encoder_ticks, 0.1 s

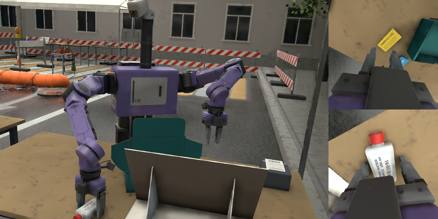R joints 94 32 49 47 -37 -78 78, 639 -365 794, -1 0 -100, -76 -66 0, 76. L joints 120 36 58 96 -40 -90 67, 525 163 958, 0 0 -100, -17 -99 0, 36. Torso joints 714. Base. Camera 1536 -476 1388, -90 36 -25, 36 93 6
3116,2407,2607,2581,1627,1166,2936,76,3410,2456,2709,3135,1590,1023,2811,36,714,0,0,2048

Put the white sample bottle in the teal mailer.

3116,2406,2608,2579,1629,1164,2936,46,3409,2455,2709,3135,1590,1023,2811,36,714,0,0,2048
